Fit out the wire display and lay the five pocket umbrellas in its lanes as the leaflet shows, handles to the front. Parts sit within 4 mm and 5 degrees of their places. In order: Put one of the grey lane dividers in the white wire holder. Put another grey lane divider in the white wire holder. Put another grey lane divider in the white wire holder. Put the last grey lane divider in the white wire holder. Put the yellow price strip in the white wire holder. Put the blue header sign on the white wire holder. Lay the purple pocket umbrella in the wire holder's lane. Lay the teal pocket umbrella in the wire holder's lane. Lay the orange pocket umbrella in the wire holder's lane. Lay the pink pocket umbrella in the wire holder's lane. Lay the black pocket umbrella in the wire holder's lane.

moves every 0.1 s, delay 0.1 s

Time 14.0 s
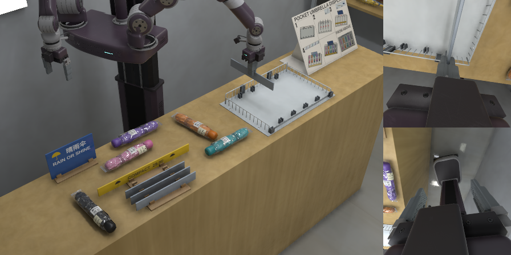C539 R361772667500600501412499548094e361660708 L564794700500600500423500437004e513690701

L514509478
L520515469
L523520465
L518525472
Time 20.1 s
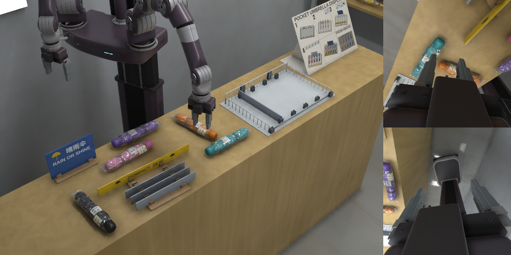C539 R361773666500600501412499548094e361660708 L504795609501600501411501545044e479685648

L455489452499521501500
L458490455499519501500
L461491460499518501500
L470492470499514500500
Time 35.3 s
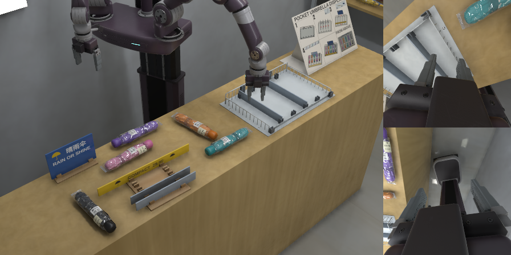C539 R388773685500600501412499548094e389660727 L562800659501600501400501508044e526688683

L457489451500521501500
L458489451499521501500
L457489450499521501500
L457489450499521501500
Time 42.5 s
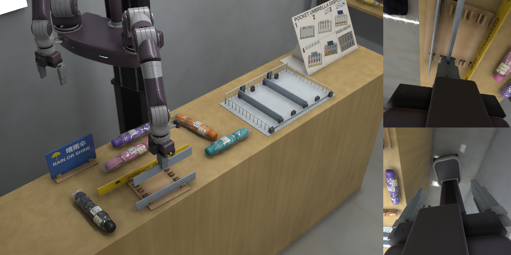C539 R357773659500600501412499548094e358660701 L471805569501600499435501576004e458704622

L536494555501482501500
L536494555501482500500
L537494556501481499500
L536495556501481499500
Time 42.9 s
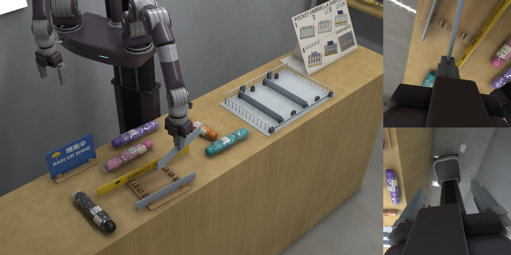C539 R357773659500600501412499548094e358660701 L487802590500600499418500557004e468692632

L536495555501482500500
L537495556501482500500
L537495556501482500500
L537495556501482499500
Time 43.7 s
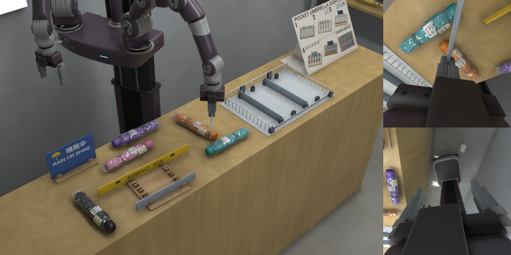C539 R357773659500600501412500548094e357660701 L519799636500600500400500505004e489682658

L537495556501482499500
L536495556501481499500
L537495556501481499500
L536495556501482499500
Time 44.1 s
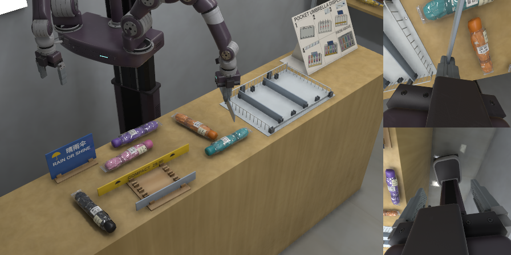C539 R357773659500600501412500548094e357660701 L535797659500600500402500478004e498683673

L536495555501482499500
L535495555501482500500
L534495552501482499500
L531496547501484499500
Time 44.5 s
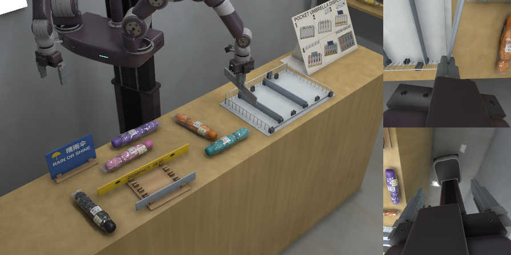C539 R357772659500600501412500548094e357660701 L551795682499600500412499453004e505686687

L523497536501488499500
L515497525501492499500
L508497513501495499500
L502498504
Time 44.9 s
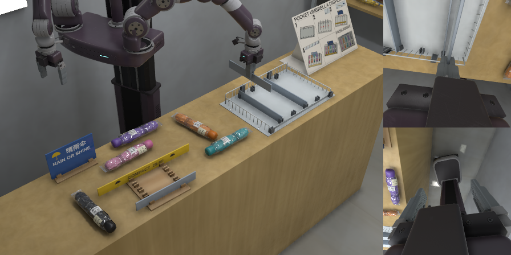C539 R357772659500600501412500548094e357660701 L562794697499600500422500437004e510691696

L499499500500500500500
hold
hold
hold
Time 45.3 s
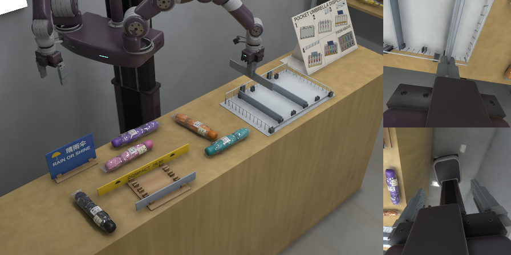C539 R357772659500600501412499548094e357660701 L563794698500600500423500436004e510692697

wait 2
L498499499
hold
L498498499
hold
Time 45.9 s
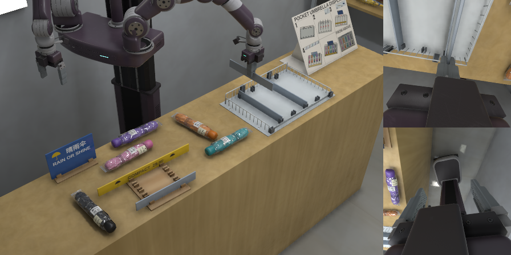C539 R357772659500600501412499548094e357660701 L563794698500600500423500436004e510692696

hold
B497501500
B489504500
B478509500
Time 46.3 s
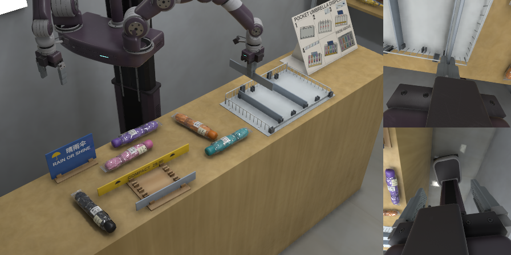C539 R357773659500600501412500548094e358660701 L563794698500600500423500436004e510692697

B466514500
B456518500
B449520500
B444522501
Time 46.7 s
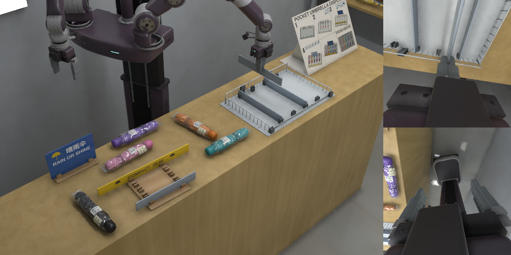C539 R371773670500600501412500548094e369659711 L576794709500600500423500436004e522692706

B442523501
B442523500
B446522500
B451520500
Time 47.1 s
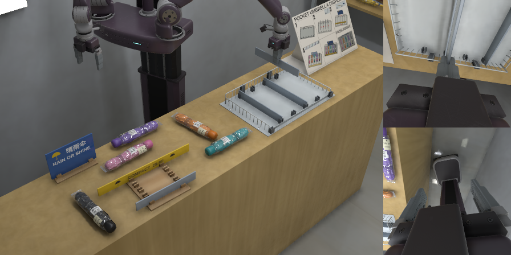C539 R392772688500600501412499548094e390660727 L598794727500600500423500436004e542692723

B460516501
B469512501
B481507500
hold
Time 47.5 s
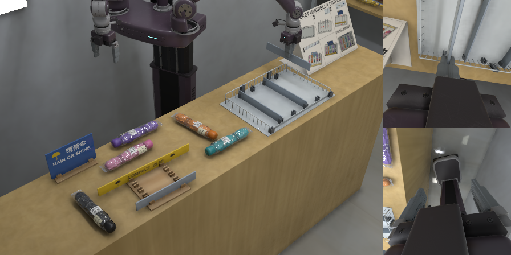C539 R406772699499600501412499548094e404660739 L611794739499600500423499436004e557691735

hold
hold
hold
hold
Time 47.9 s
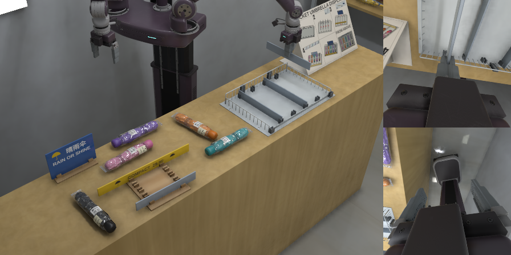C539 R405773699500600501412500548094e406660741 L610794738500600501423500436004e558691737

hold
hold
hold
hold
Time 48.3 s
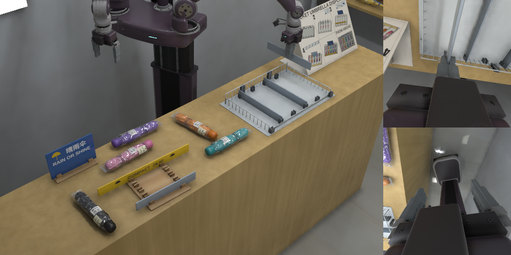C539 R406772700500600501412499548094e406660741 L612794739500600500423500436004e559692737

hold
L507504490
L516510480
L523516472
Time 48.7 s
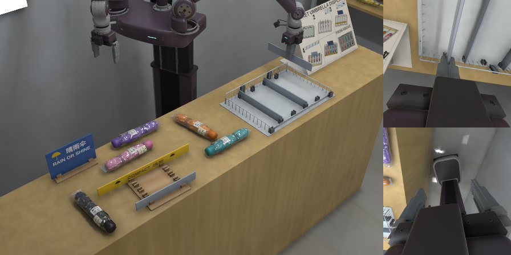C539 R405773699500600501412500548094e406660741 L613795736499600500423500436004e559693736

L525520468
L519526474
L511530484
L504532494
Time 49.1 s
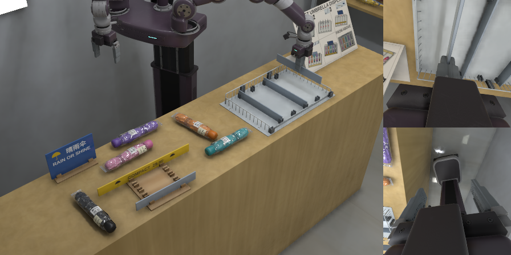C539 R406772699500600501412499548094e406660741 L623806724499600501423499436004e565707729

L500531499
L497527502
L497521503
L497512502
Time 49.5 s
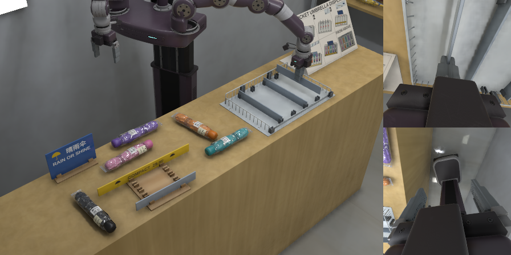C539 R406772699500600501412500548094e406660741 L623818724499600500423499436004e568719728

hold
hold
hold
hold
hold
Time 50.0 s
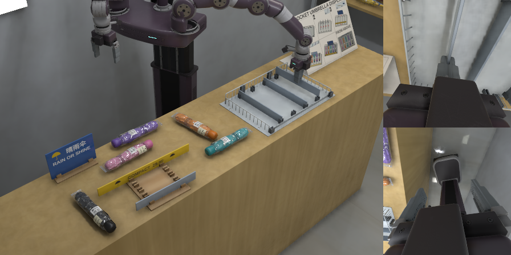C539 R406772699500600501412499548094e406660741 L623821724500600500423500436004e568721728

L499500500500501500500
L499501501
L498503501
L498504501
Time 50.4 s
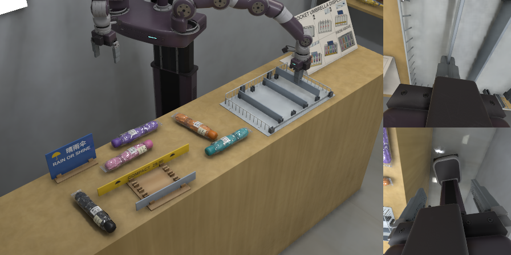C539 R406772699500600501412499548094e406660741 L623821725499600500423500437004e568722729

L498504500
L499504500
L499505500
L499504500
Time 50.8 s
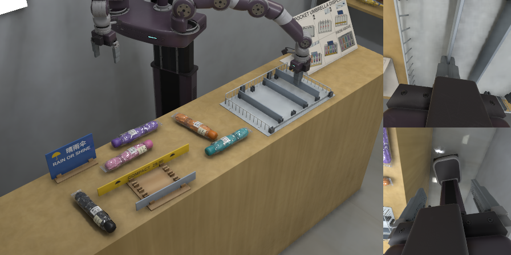C539 R406772699500600501412499548094e406660741 L623824725499600500423500437004e568724729

L499504500
L498504500
L498505501
L499505501
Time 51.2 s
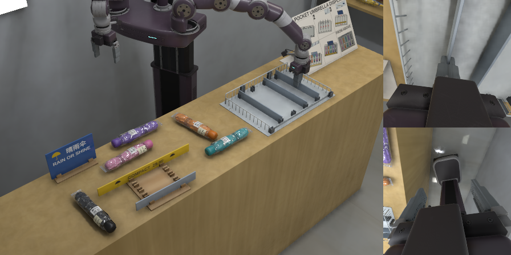C539 R406772699500600501412499548094e406660741 L623826725500600500423500437004e568726729

L499504500
L499503500500500499500
hold
hold
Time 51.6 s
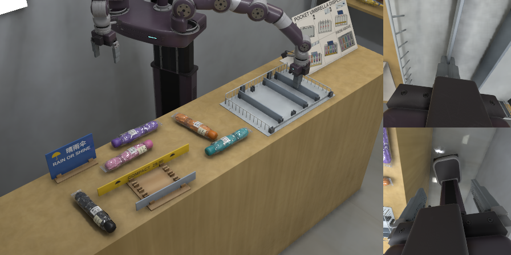C539 R406772699500600501412500548094e406660741 L623828725500600501423500436004e568728729

hold
L499500500499500500510
L499500500499500500509
hold
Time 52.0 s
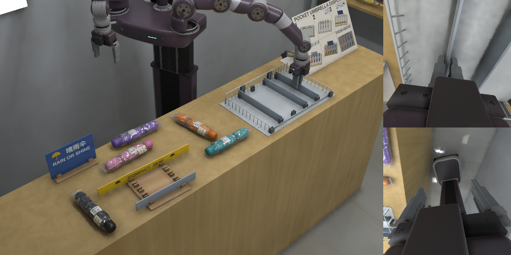C539 R406773699500600501412499548094e406660741 L623828725499600500423500436014e568729729

hold
hold
L498498500
hold
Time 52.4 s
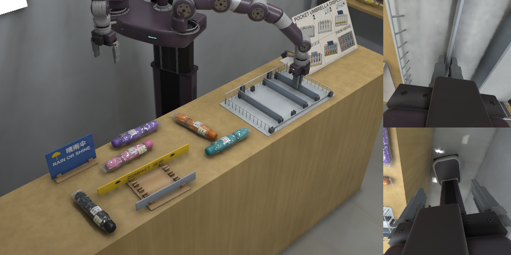C539 R406772699500600501412499548094e406660741 L623828725500600500423500436013e568729729

hold
hold
L499487500
L498474500
L495463496500502500500
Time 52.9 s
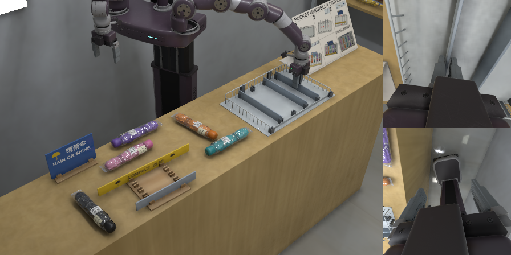C539 R406772699500600501412499548094e406660741 L623827724500600500423500436013e568727729

L491459490500505500500
L482464478500511500500
L473474466501517501531
L467481457501521501500
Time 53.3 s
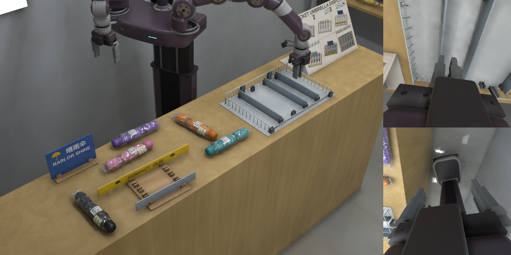C539 R406772700500600501412499548094e406660741 L619811720501600500418500443013e565710726

L463486453500522501500
L461488451499523501500
L461488451499524501500
L460487451500524501500
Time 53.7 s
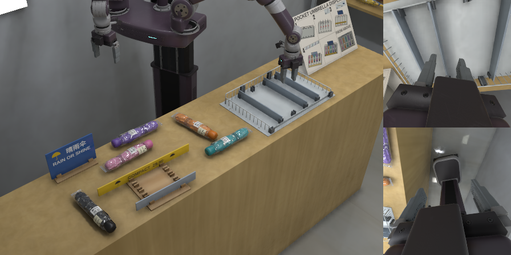C539 R406773699500600501412499548094e406660741 L604805701501600501404501472044e557697714

L460487452500524501500
L461488451499524501500
L461489451499524501500
L461488451500524501500
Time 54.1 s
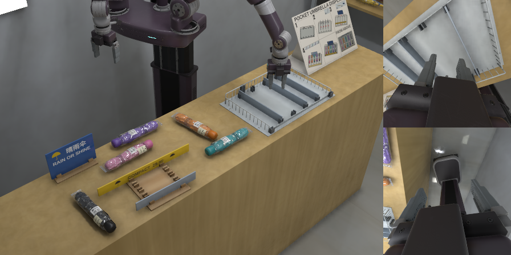C539 R406773699500600501412499548094e406660741 L587800680501600501400501507044e547690702

L461488452500523501500
L461488452499523501500
L461488452499524501500
L461488452500524501500
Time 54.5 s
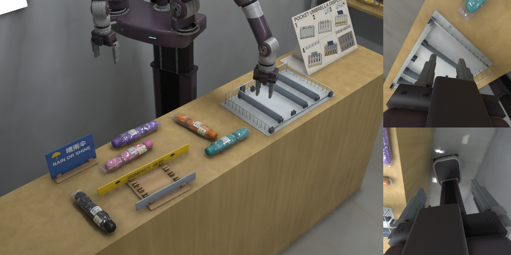C539 R406773699500600501412499548094e406660741 L571795659501600501409501541044e536686691

L461488452500524501500
L464488455499522501500
L467490460499520501500
L474492470499515501500
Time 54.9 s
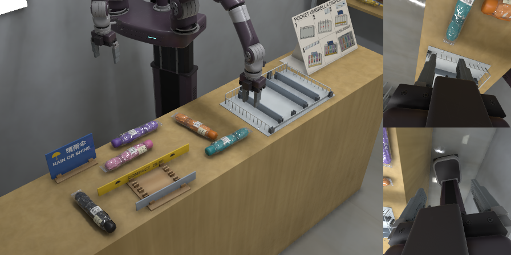C539 R406773699500600501412499548094e406660741 L555790639501600501428500570044e526686681

L482494480499510500500
L491496489499506500500
hold
L499499501
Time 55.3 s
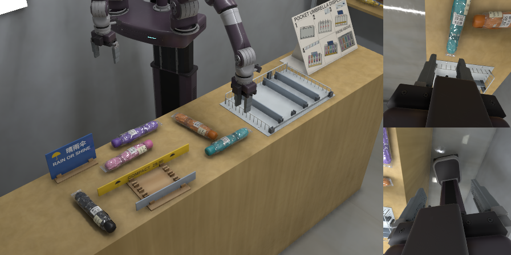C539 R406773699500600501412499548094e406660741 L547788629501600500441500581044e521687677

hold
hold
hold
L500498502
L501498503
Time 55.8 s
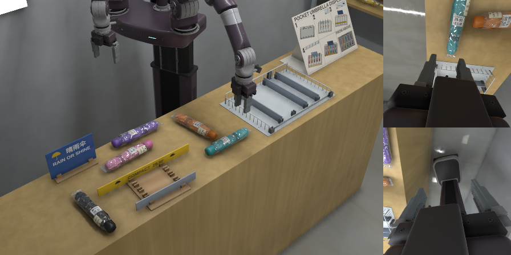C539 R406773699500600501412499548094e406660741 L546788629500600500441500581044e521687677

hold
hold
hold
hold
B505498500
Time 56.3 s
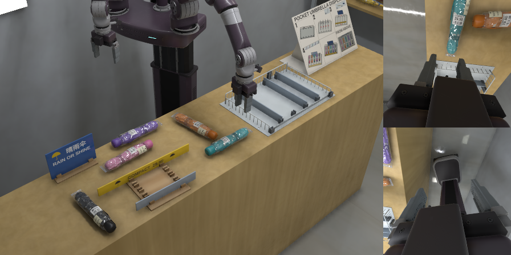C539 R406773699500600501412499548094e406660741 L547788630500600500441500581044e521687677

B514494500
B524490500
B533487500
B541484500
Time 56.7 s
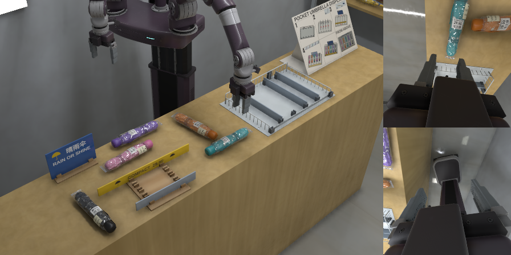C539 R402772696499600500412499548094e401660737 L543788627500600499441500581044e516686673

B548480500
B555477501
B558477501
L499499501 B561476500
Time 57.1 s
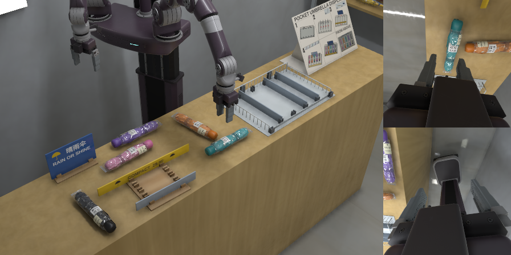C539 R384773681500600501412499548094e385660724 L526788612500600500441500581044e499686660

B562475500
B560475500
B557476500
B554478500
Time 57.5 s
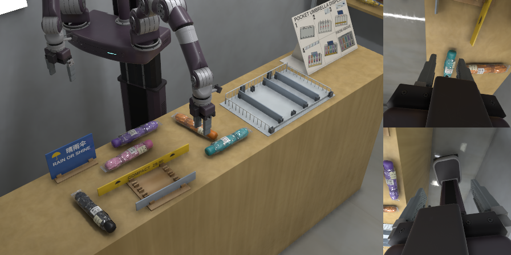C539 R362773663500600501412499548094e363660705 L503788594500600500441500581044e478687641

B548481500
B541484500
B532487500
B523490500
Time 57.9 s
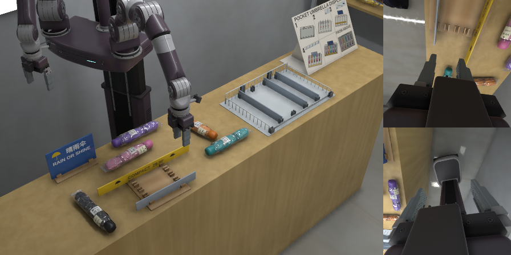C539 R344773648500600501412500548094e345659691 L485788579501600500441500581044e460687627

B513494500
hold
hold
hold
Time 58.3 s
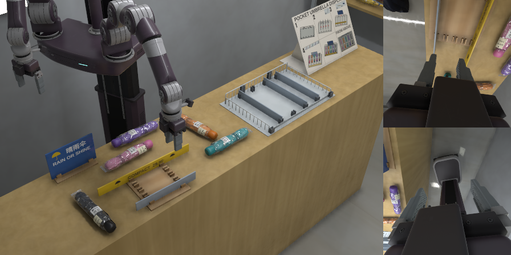C539 R338773644500600501412500548094e340659687 L480788575501600500441500581044e455686623

hold
hold
hold
hold
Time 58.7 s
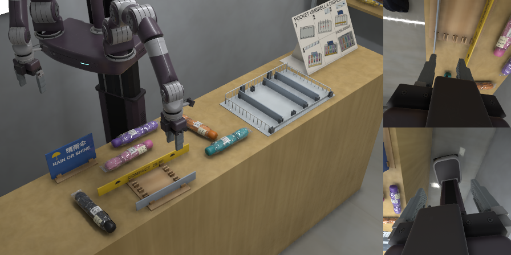C539 R339773644500600501412499548094e339660686 L481788575500600500441500581044e454687622

hold
hold
hold
L496507493500500500480
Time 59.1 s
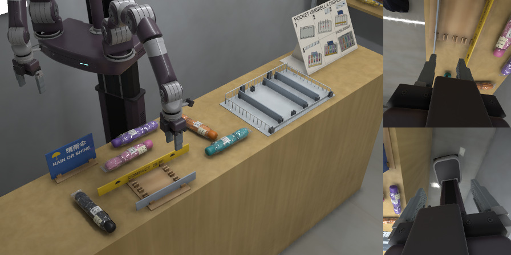C539 R339773644500600501412499548094e340660686 L480788575500600500441500581044e455687622

L492517483
L489526475
L488531470
L488534471
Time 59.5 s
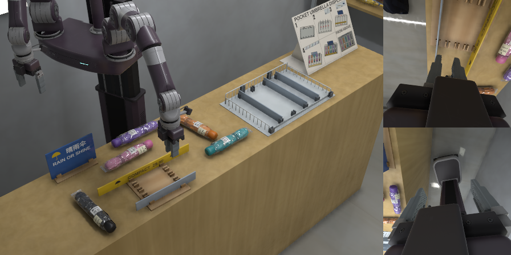C539 R339773644500600501412500548094e339660686 L478795569500600501441500581024e454694617

L490534475
L492532483
L494530489
L497529495
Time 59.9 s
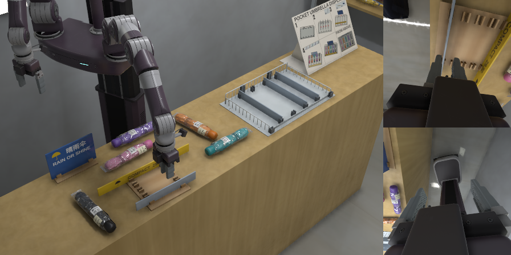C539 R339773644500600501412500548094e340660686 L474810557500600501441499581024e452712609

L499530499
L499528501
L500522501
L500513501
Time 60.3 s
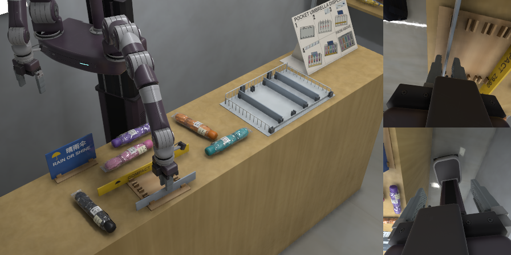C539 R339773644500600501412500548094e340660687 L473823556500600501441499581024e452724607

L500505501
hold
hold
L499499502500500500476
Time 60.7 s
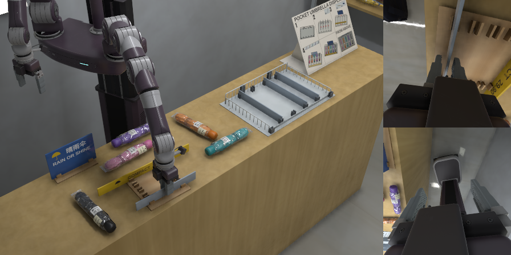C539 R339773644500600501412499548094e340660686 L473827556500600500441500581024e452728607

hold
hold
hold
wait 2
L500487502
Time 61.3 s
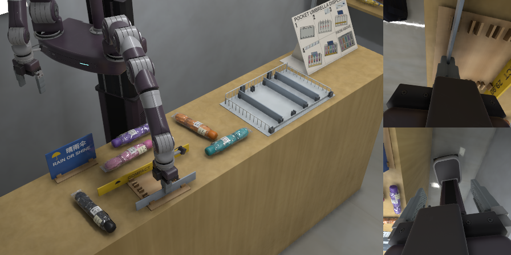C539 R339773644500600501412499548094e340660686 L473827556500600500441500581004e452728607

L500473502
L500460502
L501454505500498500500
L507457516500494500500
